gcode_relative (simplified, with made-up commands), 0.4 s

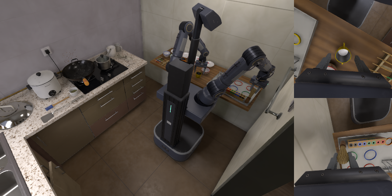R 331 -415 887, 4 -1 -100, 7 100 0, 32. L 378 88 808, 0 1 -100, -37 93 1, 76. Base. Camera -914 -439 1782, 49 50 -72, 69 -73 -3

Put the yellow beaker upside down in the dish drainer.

T1 G91 G1 X0.0 Y0.0 Z0.0 A0.0 B0.0 C0.0 S25.4
T2 G91 G1 X0.4 Y0.0 Z-23.1 A-0.1 B-0.3 C-0.5 S76.0
